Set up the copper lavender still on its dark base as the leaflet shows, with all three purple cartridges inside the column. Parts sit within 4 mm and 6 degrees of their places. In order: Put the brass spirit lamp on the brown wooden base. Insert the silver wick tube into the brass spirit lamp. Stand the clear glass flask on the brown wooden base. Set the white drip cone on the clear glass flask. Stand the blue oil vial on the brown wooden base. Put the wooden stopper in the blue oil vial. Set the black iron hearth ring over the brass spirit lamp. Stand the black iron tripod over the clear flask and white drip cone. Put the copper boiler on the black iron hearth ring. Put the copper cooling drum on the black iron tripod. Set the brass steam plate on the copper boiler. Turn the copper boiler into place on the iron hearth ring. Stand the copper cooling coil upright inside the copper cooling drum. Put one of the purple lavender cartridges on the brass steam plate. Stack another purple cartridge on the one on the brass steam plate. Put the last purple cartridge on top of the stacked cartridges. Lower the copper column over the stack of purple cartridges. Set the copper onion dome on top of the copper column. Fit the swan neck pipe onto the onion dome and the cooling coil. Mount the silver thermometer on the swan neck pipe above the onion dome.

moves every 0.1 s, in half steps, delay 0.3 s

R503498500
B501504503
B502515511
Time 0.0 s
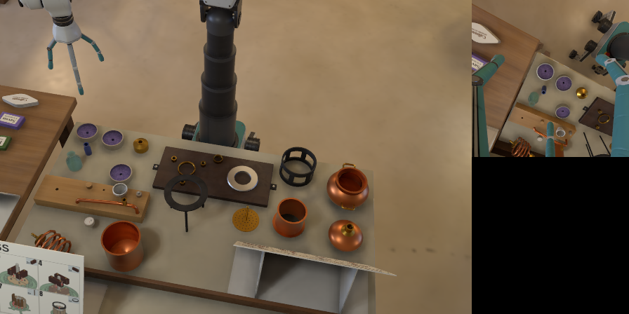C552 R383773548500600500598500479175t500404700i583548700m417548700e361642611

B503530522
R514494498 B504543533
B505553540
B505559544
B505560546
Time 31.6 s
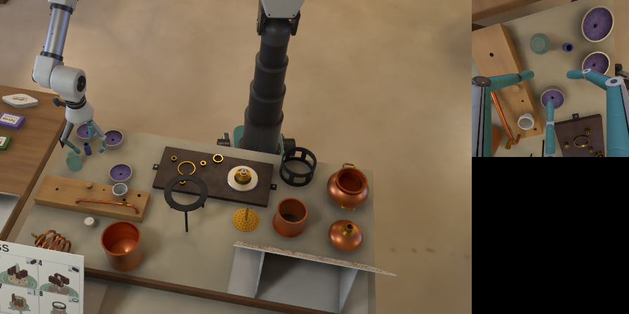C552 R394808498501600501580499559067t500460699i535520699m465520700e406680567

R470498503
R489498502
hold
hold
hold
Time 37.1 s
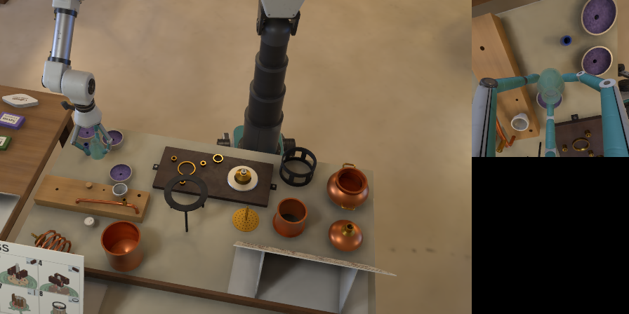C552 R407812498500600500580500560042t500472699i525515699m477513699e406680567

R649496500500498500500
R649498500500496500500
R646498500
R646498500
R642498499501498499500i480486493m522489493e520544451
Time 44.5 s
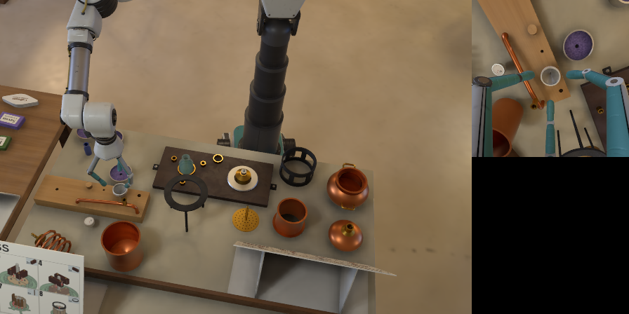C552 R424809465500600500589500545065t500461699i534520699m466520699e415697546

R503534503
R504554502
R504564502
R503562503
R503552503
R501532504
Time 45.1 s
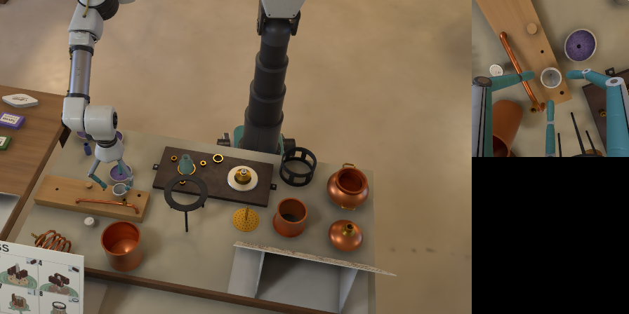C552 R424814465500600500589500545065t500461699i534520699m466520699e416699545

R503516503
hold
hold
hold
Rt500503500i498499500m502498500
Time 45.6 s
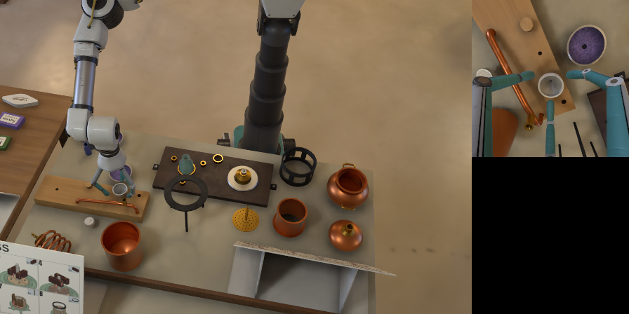C552 R424824465500600500589500545065t500461699i534520699m466520699e418704542

Rt500505500i496498500m504497500
Rt500505500
Rt500505500i496498500m504498500
Rt500505500i496498500m504498500
Rt500505500i497498500m504498500
Rt500505500i497498500m504498500
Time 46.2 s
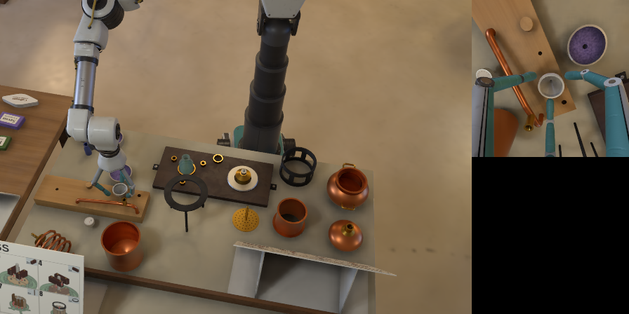C552 R424824465500600500589500545056t500466700i531518699m470517699e419704542

Rt500505500i497498500m504498500
Rt500505500i497498500m504498500
Rt500501500i500499500m501499500
Rt500505498i494496498m506496498
Rt500509497i489493497m512493496
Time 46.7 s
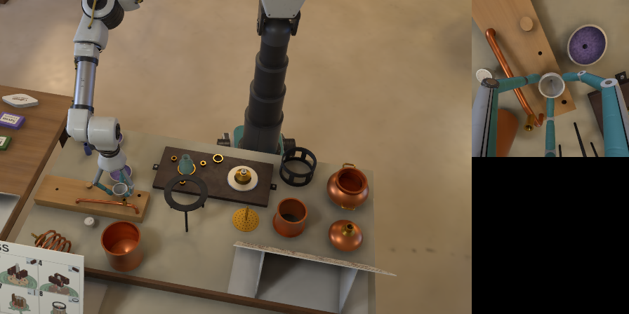C552 R424824465500600500589500545044t500474700i526515699m475515700e418704542

Rt500512497i486492497m514491496
R503486503t500511497i486492496
R503476503m513492496
R501466501
R503462503
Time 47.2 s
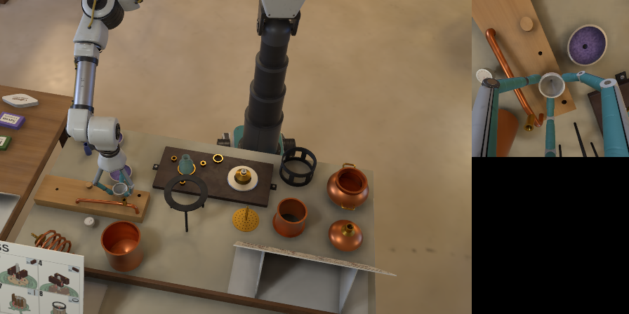C552 R424824465500600500589500545042t500475699i525515699m476514699e418704542

R503456503
R508448506
R522440515
R540432525
R565432540
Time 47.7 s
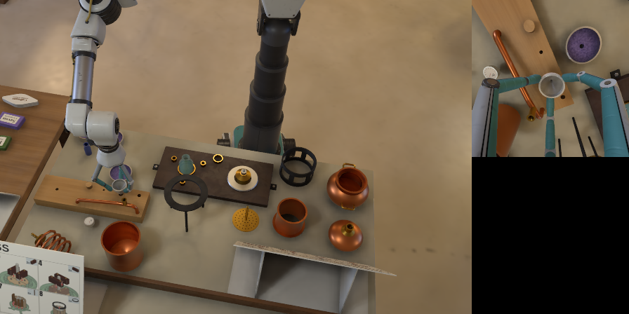C552 R424818465500600500589500545041t500475699i525515699m476514699e417701544

R586436554
R604446564i487490496m514493496
R617456571
R624464576
R624468579
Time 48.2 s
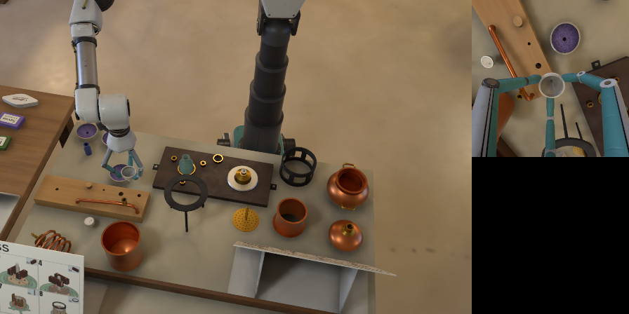C552 R436805473499600499589501545041t500475699i525515699m476514699e412693550

R622472577
R618474573
R607476567
R593480558e503500489
R576482549e505500487
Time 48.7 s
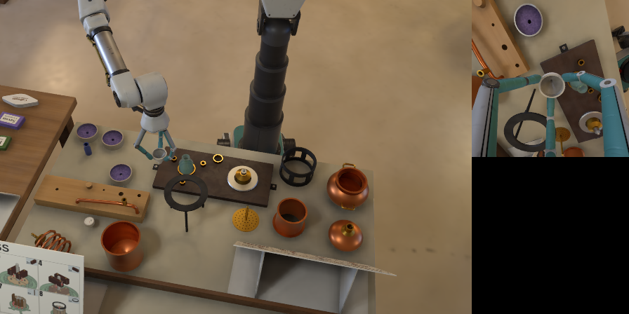C552 R458799486499600499589501545041t500475699i525515699m477514699e410691553

R561486539e505504490
R540490525
hold
hold
hold
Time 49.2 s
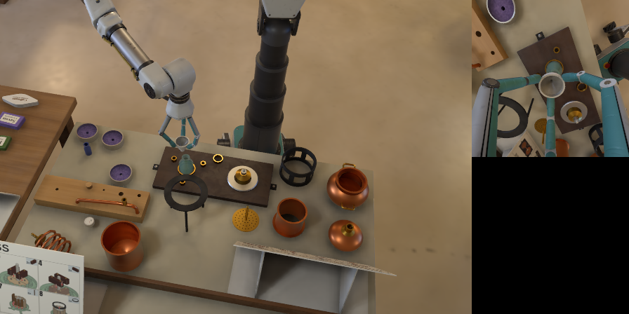C552 R474796496500600499589501545041t500475699i525515699m477514699e411692551

hold
R503516500501500501500
R501532499
R501546499t500510498i486492496m513492496
R501548499501500501500
R501542501
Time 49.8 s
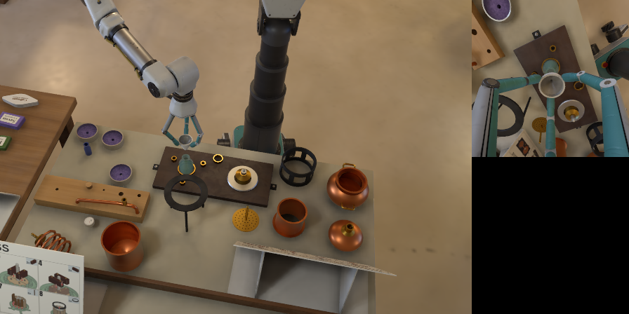C552 R476797497500600500589500545041t500475699i525515699m477514699e412694549

R501534501
R501524501
R501518501
R503516503
R503518503
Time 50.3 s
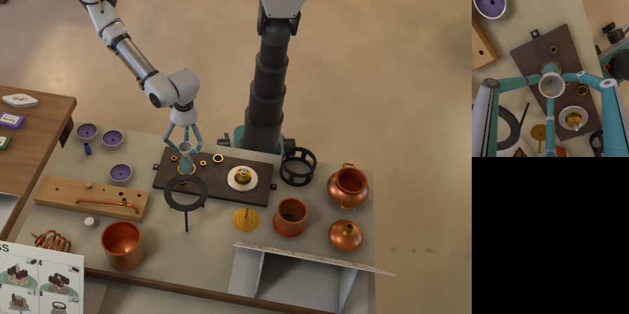C552 R475806496499600501589500545041t500475699i525515699m476514699e414698548

R503522503
R501522501
R501516501
hold
hold
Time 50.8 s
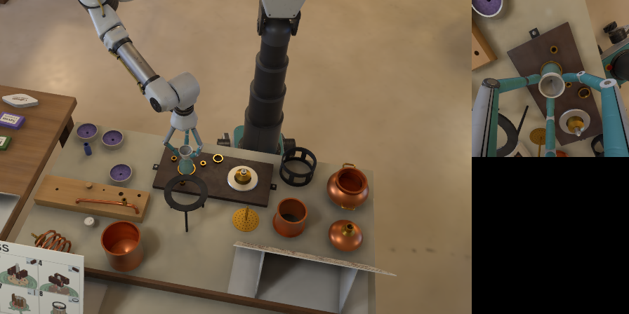C552 R475810496499600501589500545041t500475699i525515699m476514699e415700547

hold
Rt500505499i493495499m507497499
Rt500501500i500500501m500500501
Rt500499500i501501500m499500500
Rt500498500i501501500m499500500
Rt500498500i501501499m498501499
Rt500497500i502501500
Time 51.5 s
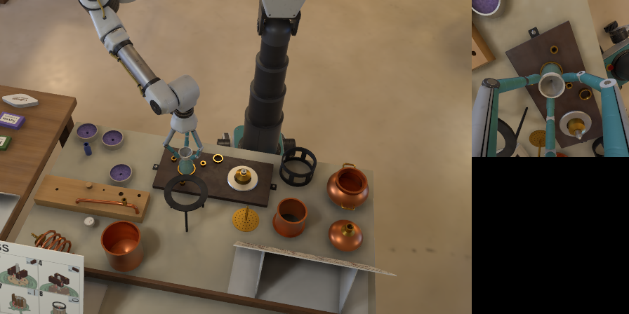C552 R475811496499600501589500545043t500474699i526515700m476514699e415700547

Rt500491500i507504500m493504500
Rt500491500i506503500
Ri503501500
Rt500498500m498501500
R503490503t500499500
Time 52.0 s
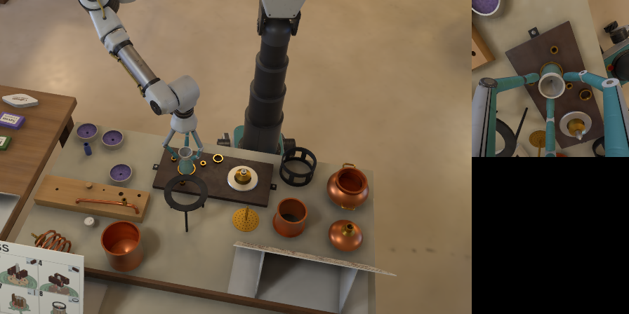C552 R475812496499600501589500545057t500466699i531519699m470517699e415700547

R503476503
R497456503t500505500i496497500m505497500
R486440505500504500500t500511500i491494500m509495500
R460440510500508500500t500504499i495497499m505497499
R427450516500514500500t500501500i499500500m500500501
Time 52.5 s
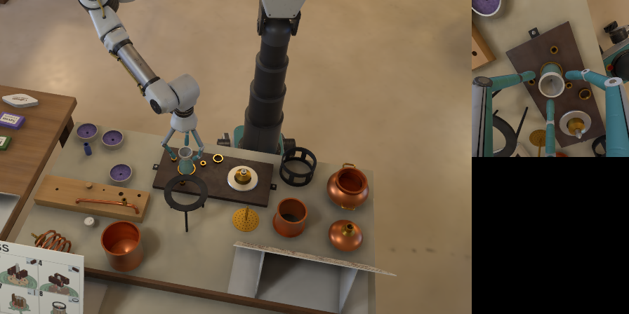C552 R475809496499600501589501545060t500463699i532518699m468518699e414699548

R397468522500516500500t500502501i498499501m502499501
R377486527500518500500t500505500i495497500m505497500
R368500529500520500500t500501500i499499500m502499500
R365510528500520500500t500501500i499500500m501500500
R362516528500520500500
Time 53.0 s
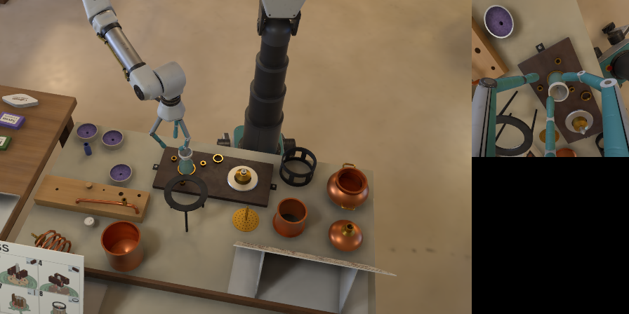C552 R463801499499600501592501539046t500471700i525515700m475515700e410691555

R363520530497520500500
R365522528497520500500
R365524528499520501500
R363524527499520501500
R363526527499520501500
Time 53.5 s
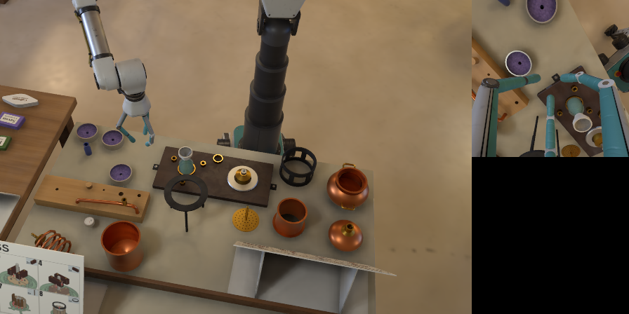C552 R434804505500600501597500524041t500473699i523514699m477514700e405677569

R365526528499520501500
R368526529499520501500
R375524527499518501500
R386520525497516500500
R405516521499514501500
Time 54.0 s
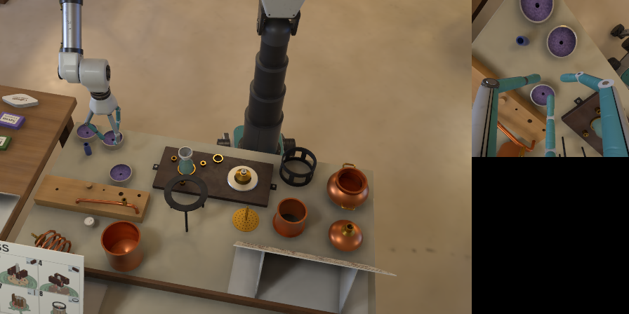C552 R409810509500600501599500512041t500473699i523514700m477514700e405673572

R423512517499512501500
R446508513499508501500
hold
hold
hold
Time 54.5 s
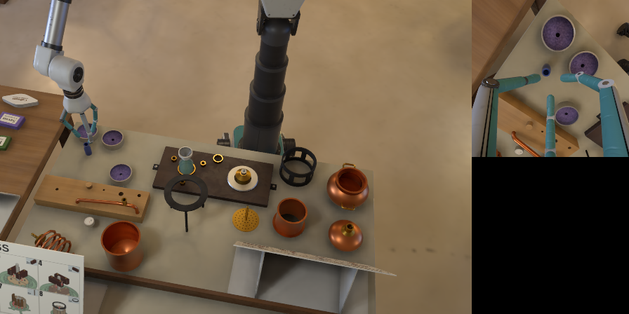C552 R388814514500600500600500501041t500473699i523514700m477514700e405674572

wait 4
R504496502
hold
hold
R504512502
R506528503
R506548503
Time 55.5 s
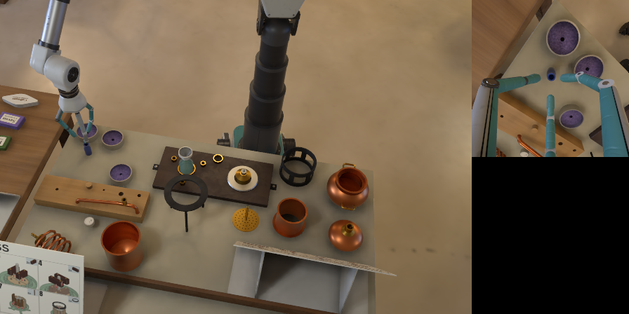C552 R386814514500600500600500501041t500473699i523514700m477514700e405675572

R506560503500502500500
R503564503
R504564502
R504554502
R503542503
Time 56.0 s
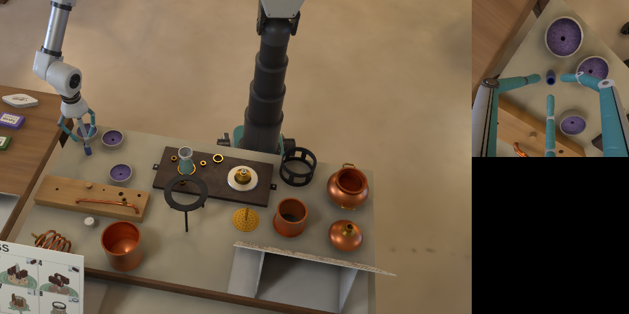C552 R386822514500600500600500500041t500473699i523514700m477514700e405679570

R501526501
hold
hold
R504498502
hold
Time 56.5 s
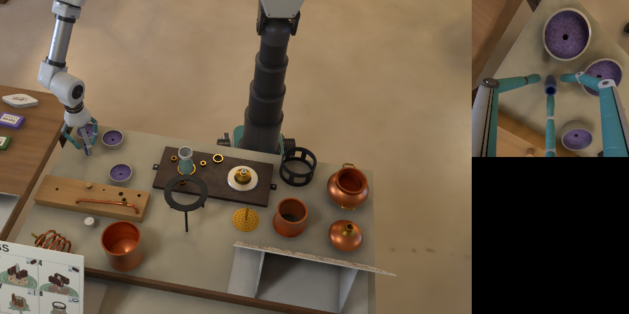C552 R386832514500600500600500500041t500473699i523514700m477514700e407688567

hold
Rt500503500i498498500m502498500
Rt500505500i496497500m504497500
Rt500505500i496497500m504497500
Rt500505500i496498500m505497500
Rt500505500i496498500m505498500
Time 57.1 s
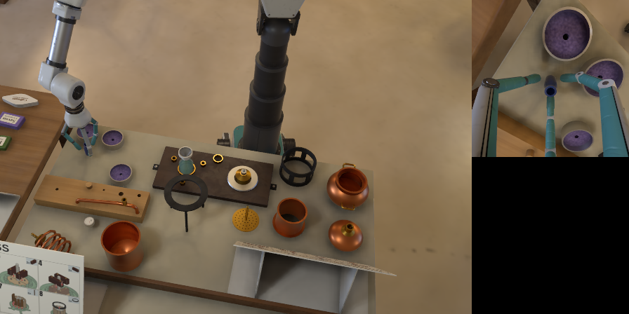C552 R387832514500600500600500500038t500475699i522513699m478513700e407688567

Rt500505500i496498500m505498500
Rt500505500i496498500m504497500
Rt500505500i496497500m504497500
Rt500501499i499499499m502499499
Rt500505498i494496497m507496497
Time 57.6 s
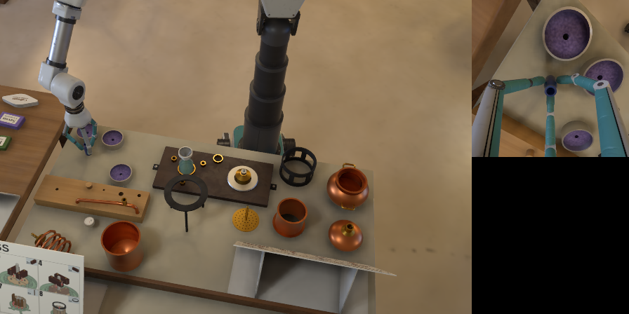C552 R387832514500600500600500500021t500484700i515509700m485509700e407688567

Rt500509497i488493496m512493495
Rt500512496i486492495m514491494
R501494501i486493495
R503484503
R504472502500498500500t500510497
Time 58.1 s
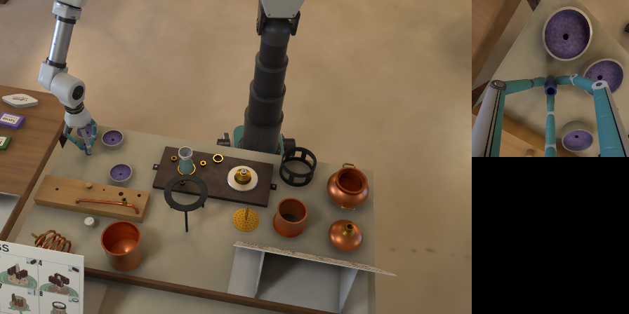C552 R387832514500600500600500500018t500485699i514508699m487509699e407688567

R508454503500496500500
R515440505500492500500
R536430512500488500500
R559426519500486500500
R587432528500482500500
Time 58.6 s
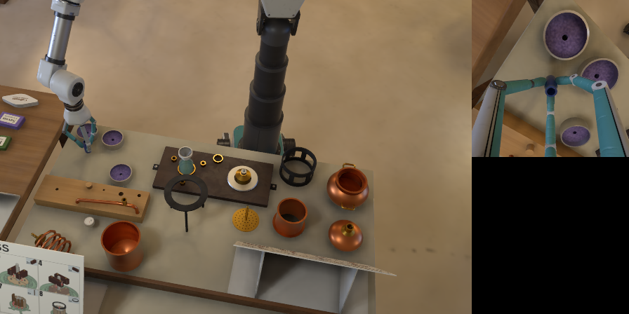C552 R387827514500600500600500502018t500485699i514508699m486509699e406684568

R609442532501480499500
R628456534501480499500
R636468534501478499500
R642478531501478499500e497492511
R645484526500478500500
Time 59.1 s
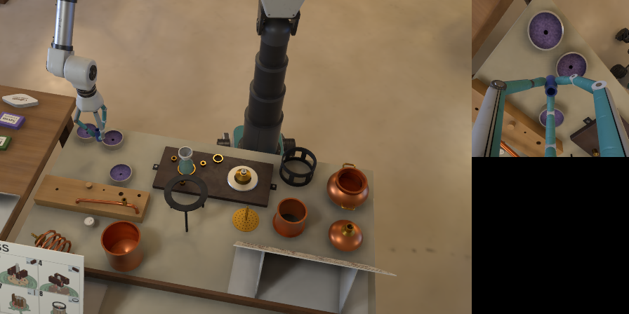C552 R401816518500600500599501512018t500485699i514508699m486509699e405673573

R645490520500478500500
R647494516500478500500
R647496510501478499500
R647498502501478499500
R646498494501478499500
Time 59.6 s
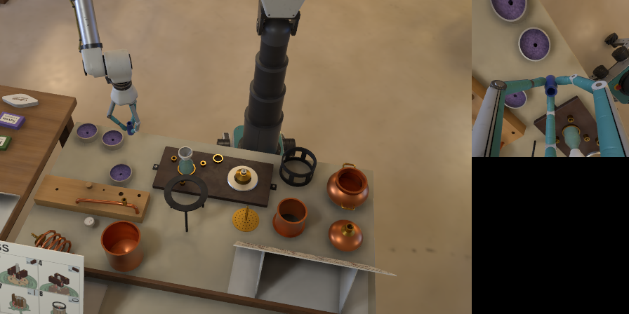C552 R431812523500600500596501528018t500485699i514508699m486509699e404671574

R645498487500478500500
R645498482500478500500
R644498477500478500500
R644500472500478500500e533588425
R641500466500478500500e541586418
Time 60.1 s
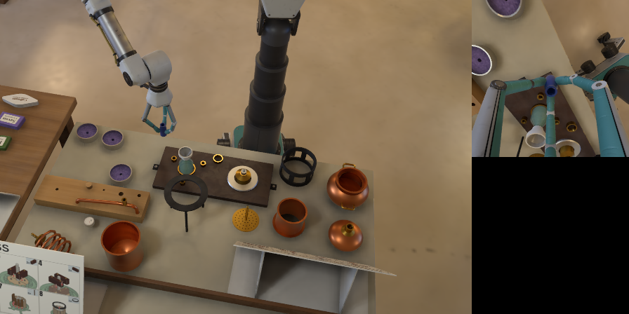C552 R457812522500600500591500541018t500485699i514508699m487509699e405680568

R636500463499480501500
R629502461499480501500
R614502464499482501500
R600500466500484500500
R582500470500488500500
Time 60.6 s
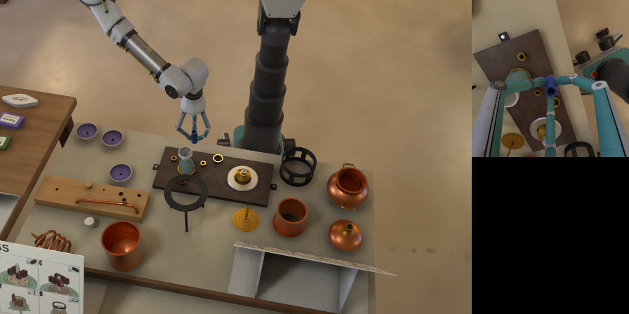C552 R487813515500600500584500555018t500485699i514508699m487509699e415702549

R563500476500490500500
R541500486
hold
R510498499
Ri485494495
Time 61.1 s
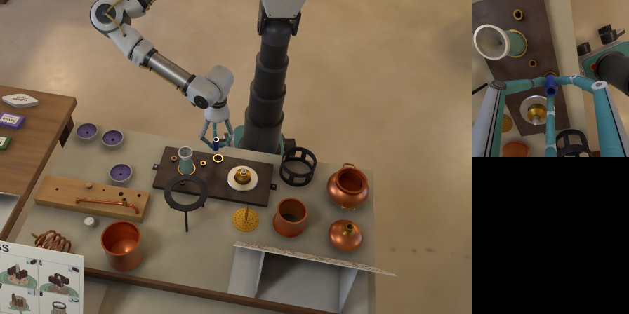C552 R502814509500600500578500562018t500485699i514508699m487509699e424712539

hold
hold
hold
Ri487492495
R500498503
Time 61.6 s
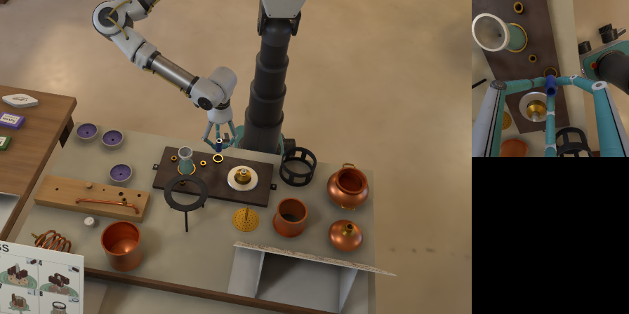C552 R503814508500600500578500562018t500486699i513509699m486509699e425713538

hold
hold
hold
R501518501
R501536501
R501550501
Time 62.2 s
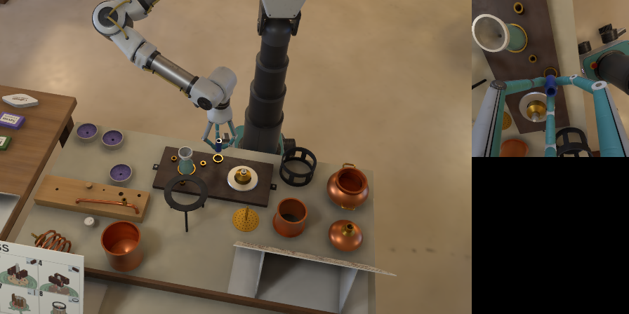C552 R503814509500600500578500562018t500485699i514509699m486508699e424713538

R500550500
R501542501499500499500
R501532501
R501524501
R501518501
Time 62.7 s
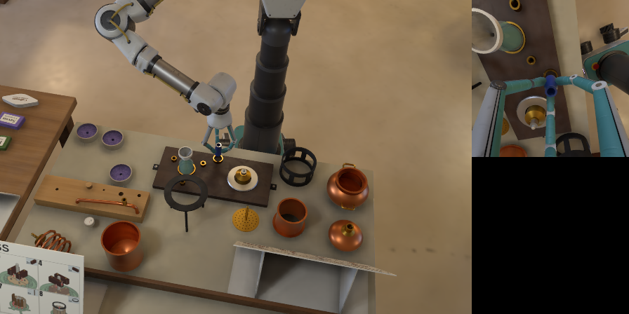C552 R503820508500600500578500562018t500485699i514509699m486508699e426715538

R501518501500500500500
R501520501
hold
hold
hold
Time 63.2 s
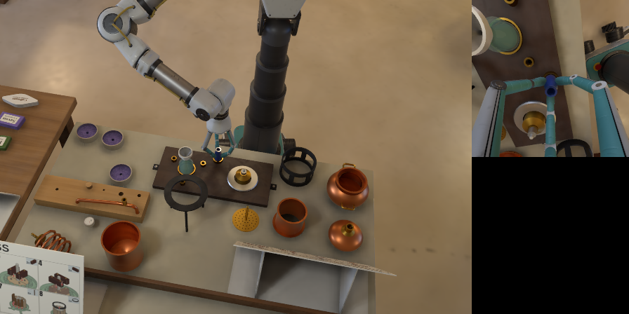C552 R503826508501600500578499562018t500485699i514509699m486508699e427718539

hold
Rt500507498i490494496m511494496
Rt500502499i496498499m504498499
Rt500499500i501500500m499500500
Rt500499500i501501500m499500500
Rt500499500i501501500m498501500
Rt500498500i502501500m498501500
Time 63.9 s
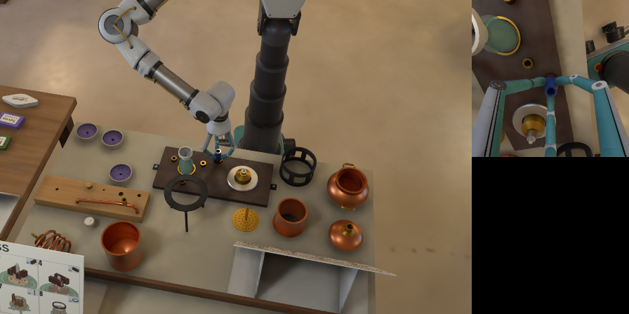C552 R503828508501600500578499562020t500484699i515509699m485509699e428719539

Rt500494500i505503500m495503500
Rt500492500i506503500m494503500
Rt500493500i505503500
Ri503501500
R501496501
R501482501e493486496
R501464501t500501500i499500500
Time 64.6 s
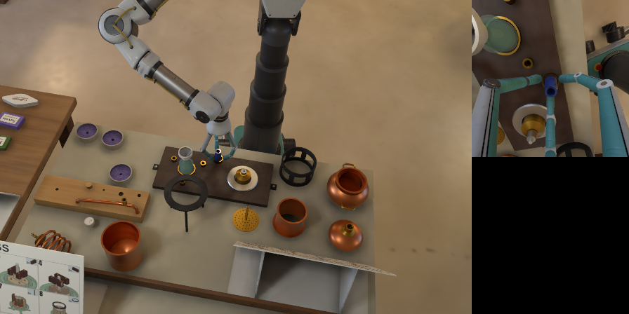C552 R503828508501600500578499562039t500474699i522513699m478513700e428719539

R501438501t500503500i495497499m505497499
R497416503t500501500i499500500m500499500
R483396497m499500500
R464384490
R433392475m499501500
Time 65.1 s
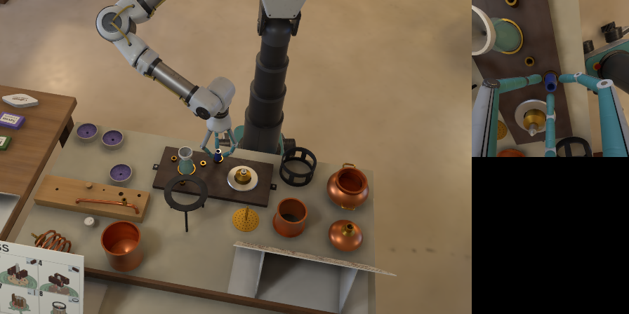C552 R503822508501600500578499562034t500476699i520512699m480511699e426716538

R405410469
R382436460
R370458455
R361478452
R359494449
